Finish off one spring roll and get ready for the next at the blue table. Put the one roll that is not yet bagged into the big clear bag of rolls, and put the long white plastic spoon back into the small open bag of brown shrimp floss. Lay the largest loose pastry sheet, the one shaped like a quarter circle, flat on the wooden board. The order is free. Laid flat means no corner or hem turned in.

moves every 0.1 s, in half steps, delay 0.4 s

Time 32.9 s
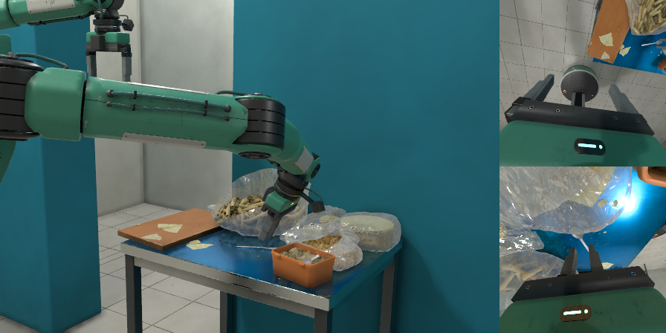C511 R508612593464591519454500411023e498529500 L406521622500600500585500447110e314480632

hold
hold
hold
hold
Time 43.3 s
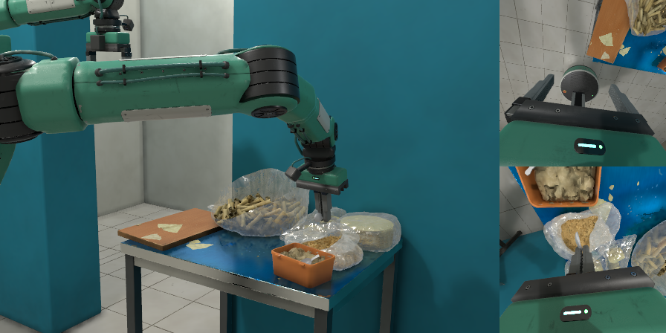C511 R543594575514597519420500560003e502509482 L406521622500600500585500447110e314480632

R501504498500492500500
R504514495500484500500
R507524494500480500500
R508532492501478498500
R504532495501482498500
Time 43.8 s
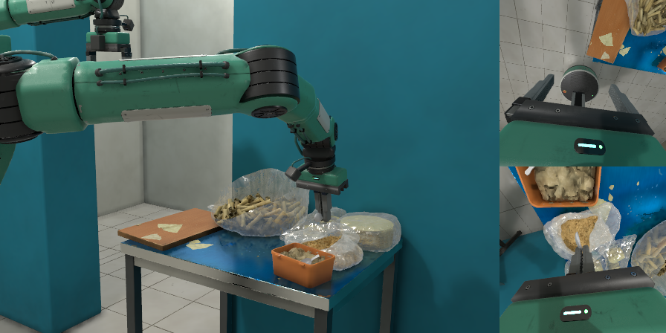C511 R543594575514597519419500559003e502509482 L406521622500600500585500447110e314480632

R503530499500490500500
R501524507503496499500
R503518512505500498500
R504514515506500496500
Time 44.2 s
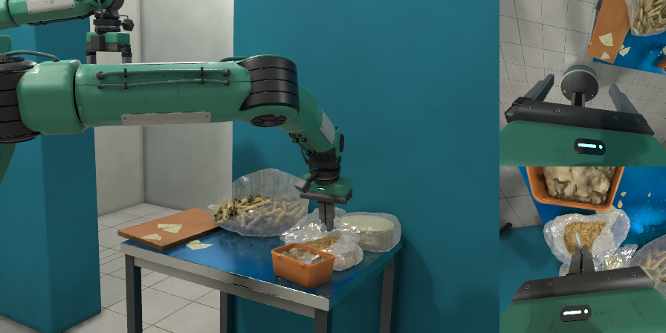C511 R545600573511597521411500546003e502512482 L406521622500600500585500447110e314480632

R505512518508500497500
R504508515511500496500
R501508509514500493500
R500504504511500494500
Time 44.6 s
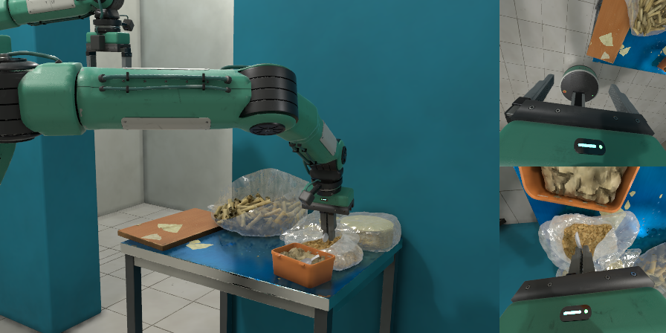C511 R546606575512596524410500544003e502516484 L406521622500600500585500447110e314480632

R499502502509500495500
hold
R496500498503500499500
hold
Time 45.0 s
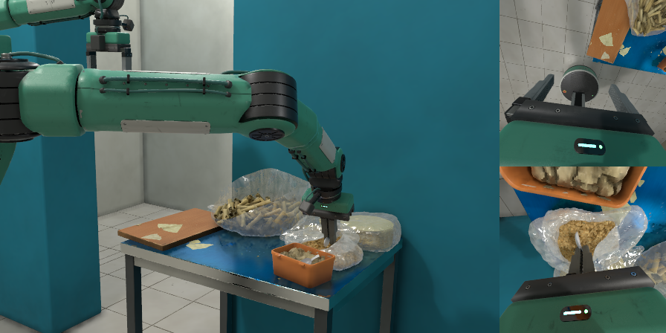C511 R547609578515594532410500543003e502518484 L406521622500600500585500447110e314480632

R498496499
hold
hold
hold
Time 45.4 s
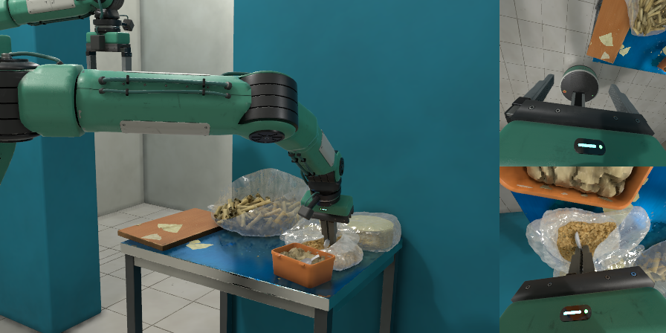C511 R547609579517592534410500543003e502519483 L406521622500600500585500447110e314480632

hold
hold
hold
hold
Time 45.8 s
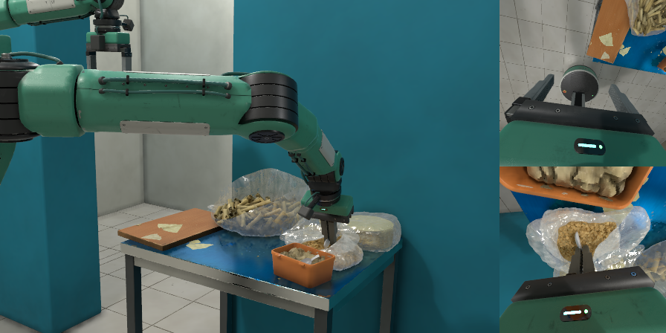C511 R548609579517592535410500543003e502519483 L406521622500600500585500447110e314480632

hold
R498498499
R498502499
R496504498
R496504498
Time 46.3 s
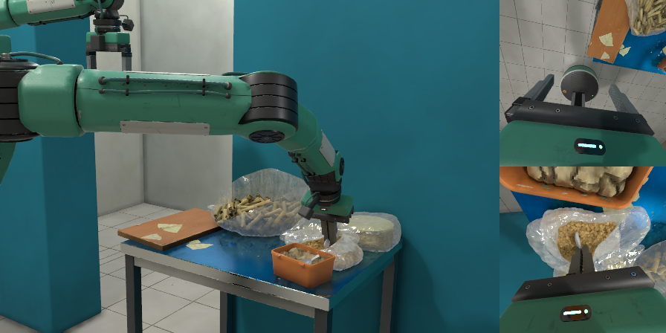C511 R548609579517592535410500543003e502519483 L406521622500600500585500447110e314480632

R498504499
hold
hold
hold
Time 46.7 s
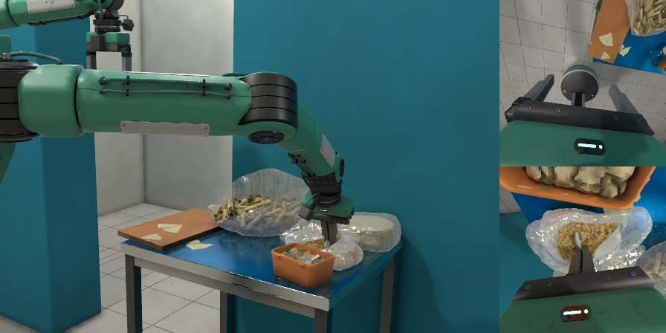C511 R548610579517592535410500543003e502519483 L406521622500600500585500447110e314480632

hold
hold
hold
R496498498500500500510
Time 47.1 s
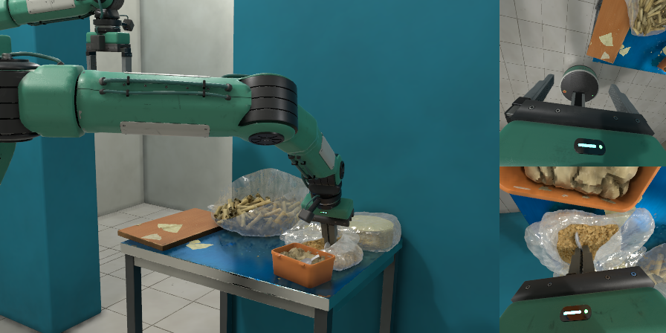C511 R548611579517592535410500543003e502520483 L406521622500600500585500447110e314480632

hold
hold
hold
hold
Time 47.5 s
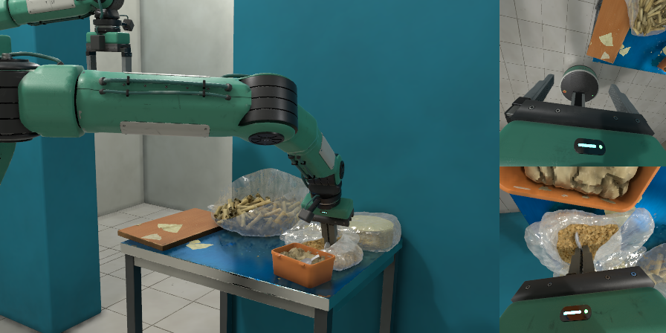C511 R548611579517592535410500543003e502520483 L406521622500600500585500447110e314480632

hold
R498494499
R495480496
R493466491
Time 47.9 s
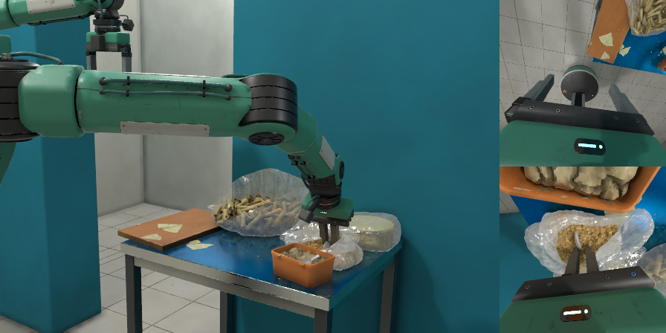C511 R548611578517592535410500543013e502520483 L406521622500600500585500447110e314480632

R492458488
R490450487
R487434484e501466478
R482420481e499462467
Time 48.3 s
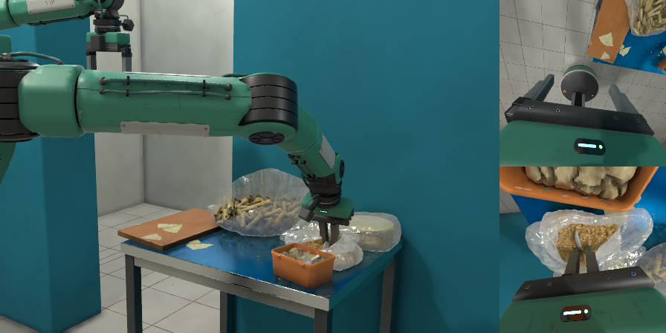C511 R547610578517592535410500543013e502519482 L406521622500600500585500447110e314480632

R472410473
R466408463
R466420463
R468436469
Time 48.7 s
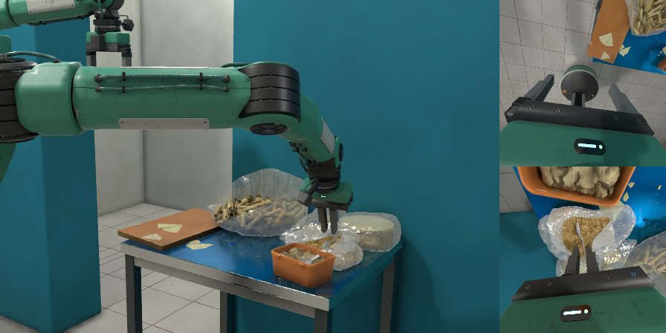C511 R546601576517592535410500543013e503513476 L406521622500600500585500447110e314480632

R475454478
R482470486
R492484494
hold
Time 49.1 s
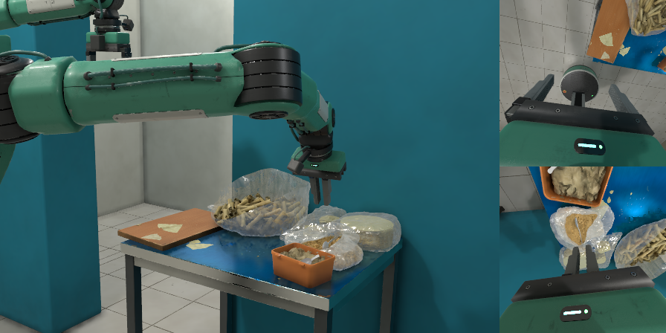C511 R540580569517592535410500544013e502507463 L406521622500600500585500447110e314480632

hold
R496498498
hold
hold
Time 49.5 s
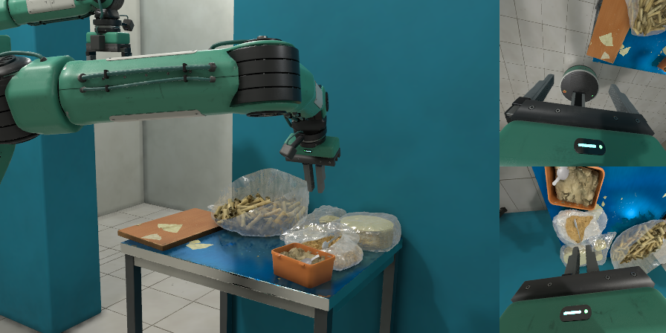C511 R536574565517592535410500543013e501506458 L406521622500600500585500447110e314480632

hold
hold
hold
hold
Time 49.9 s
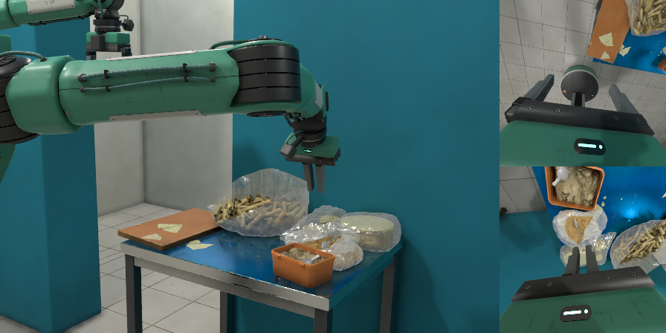C511 R536573565516592535410500543013e501506458 L406521622500600500585500447110e314480632

hold
hold
hold
hold
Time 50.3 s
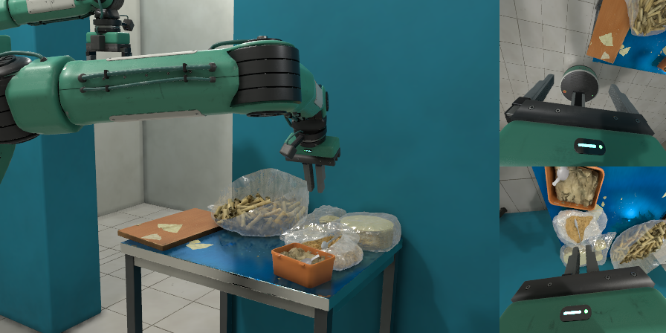C511 R536573565516592535410500543013e501506458 L406521622500600500585500447110e314480632

hold
hold
hold
hold
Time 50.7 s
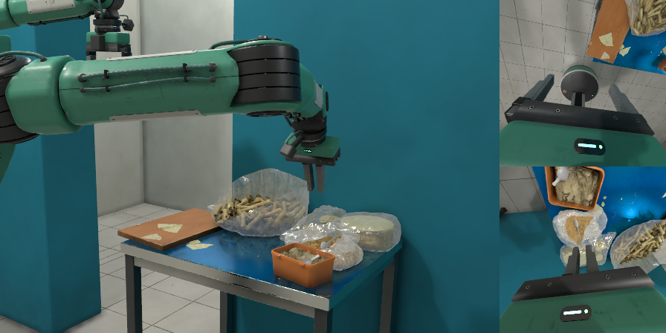C511 R536573565516592535410500543013e501506458 L406521622500600500585500447110e314480632

hold
hold
hold
hold
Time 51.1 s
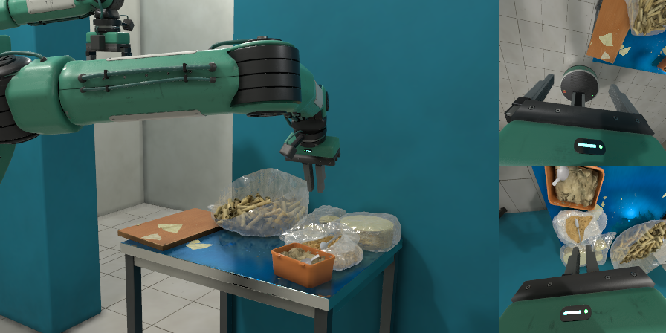C511 R536573565516592535410500543013e501506458 L406521622500600500585500447110e314480632

hold
hold
hold
hold
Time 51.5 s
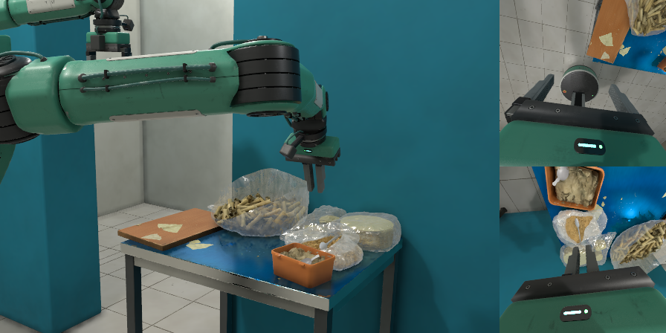C511 R536573565516592535410500543013e501506458 L406521622500600500585500447110e314480632

hold
hold
hold
hold
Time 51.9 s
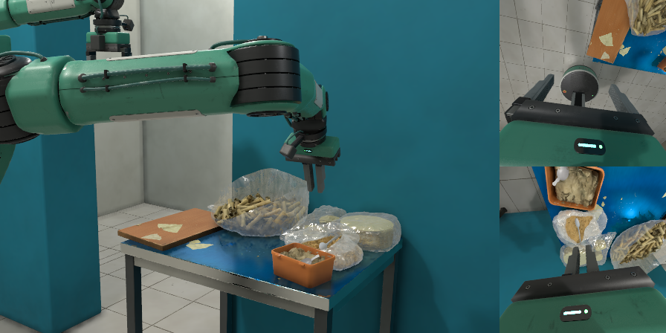C511 R536573565516592535410500543013e501506458 L406521622500600500585500447110e314480632

hold
hold
hold
hold
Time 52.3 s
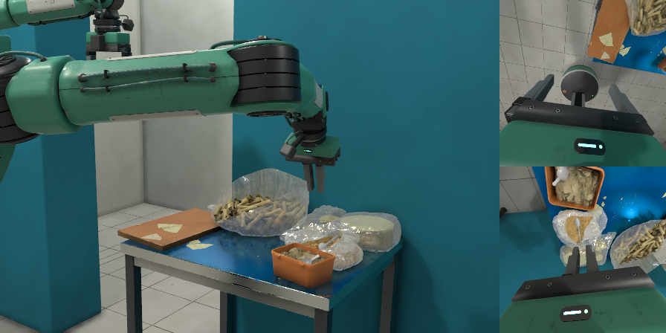C511 R536573565516592535410500543013e501506458 L406521622500600500585500447110e314480632

hold
hold
hold
hold
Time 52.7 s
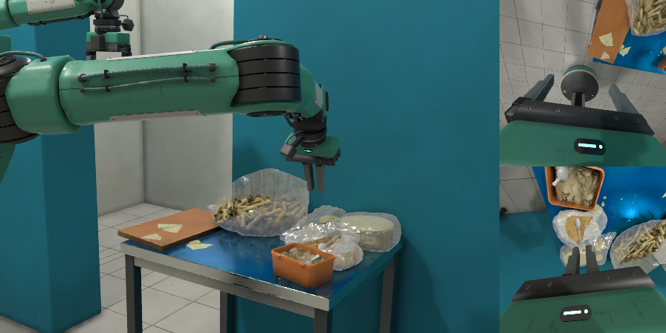C511 R536573565516592535410500543013e501506458 L406521622500600500585500447110e314480632

hold
hold
hold
hold
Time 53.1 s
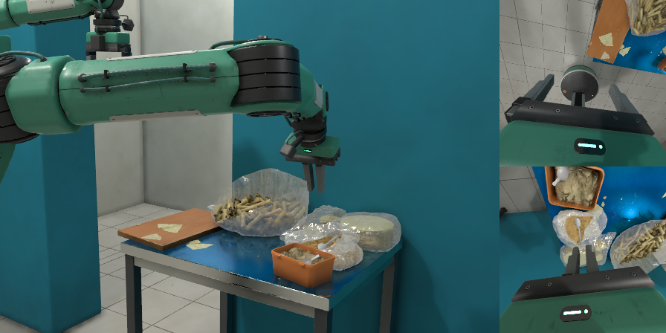C511 R536573565516592535410500543013e501506458 L406521622500600500585500447110e314480632

hold
hold
hold
hold
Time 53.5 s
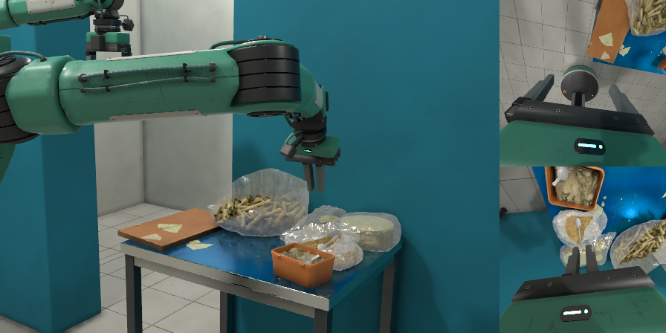C511 R536573565516592535410500543013e501506458 L406521622500600500585500447110e314480632

hold
hold
hold
hold
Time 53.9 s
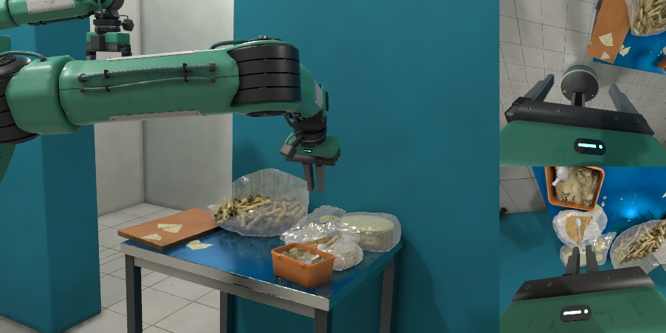C511 R536573565516592535410500543013e501506458 L406521622500600500585500447110e314480632

hold
hold
hold
hold
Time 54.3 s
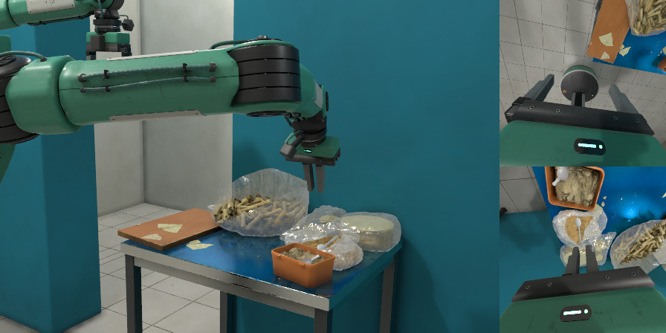C511 R536573565516592535410500543013e501506458 L406521622500600500585500447110e314480632

hold
hold
hold
hold
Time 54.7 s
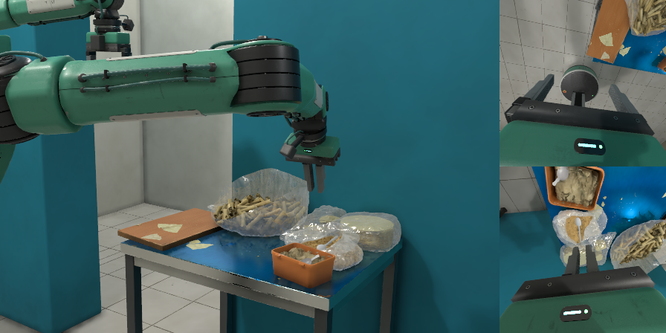C511 R536573565516592535410500543013e501506458 L406521622500600500585500447110e314480632

hold
hold
hold
hold
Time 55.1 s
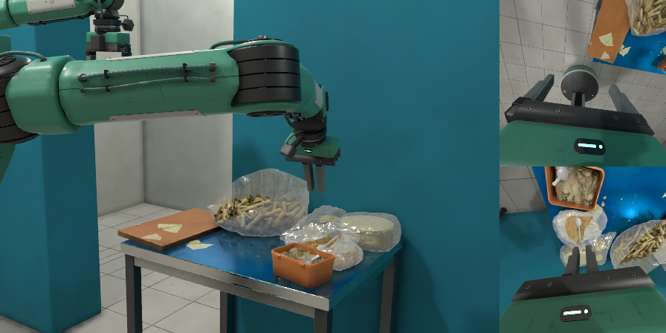C511 R536573565516592535410500543013e501506458 L406521622500600500585500447110e314480632

hold
hold
hold
hold
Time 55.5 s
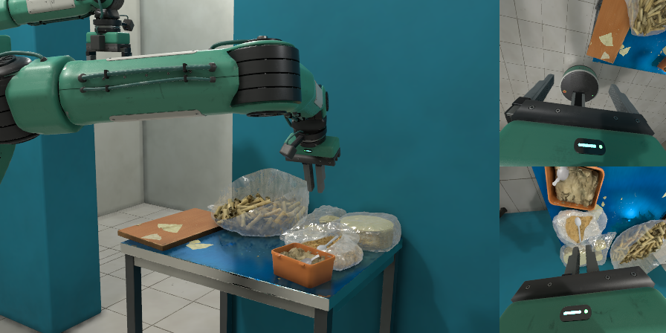C511 R536573565516592535410500543013e501506458 L406521622500600500585500447110e314480632

hold
hold
hold
hold
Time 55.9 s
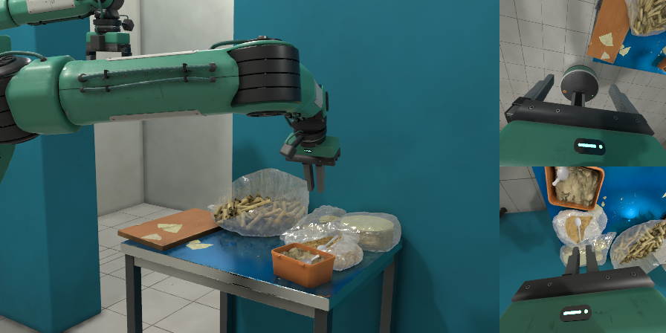C511 R536573565516592535410500543013e501506458 L406521622500600500585500447110e314480632

hold
hold
hold
hold
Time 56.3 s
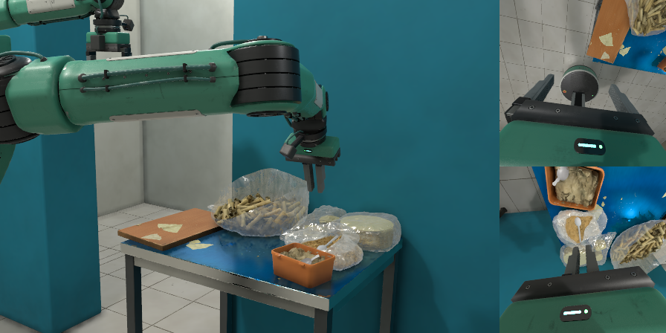C511 R536573565516592535410500543013e501506458 L406521622500600500585500447110e314480632

hold
hold
hold
hold
